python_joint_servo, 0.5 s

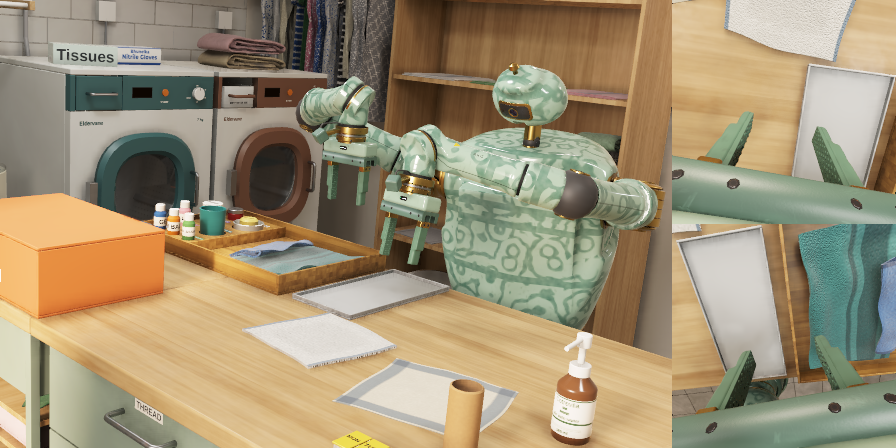R joints 152 63 -112 118 -104 124 -162, 410 -298 195, 0 0 -100, -13 -99 0, 66. L joints 112 -7 -80 70 125 -117 97, 531 -105 131, 19 -6 -98, -32 -95 0, 66. Torso joints 227. Base. Camera 1981 562 545, -85 -48 -22, -50 86 8
right.servo_j([2.651, 1.099, -1.960, 2.055, -1.823, 2.158, -2.834])
right.gripper.move(0.066)
left.servo_j([1.955, -0.118, -1.401, 1.217, 2.180, -2.047, 1.698])
left.gripper.move(0.066)
torso.move(0.227)
base.move(0.000, 0.000, 0.000)

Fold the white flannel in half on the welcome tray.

right.servo_j([2.651, 1.100, -1.961, 2.055, -1.823, 2.158, -2.835])
left.servo_j([1.803, -0.233, -1.363, 0.863, 1.786, -1.806, 1.295])
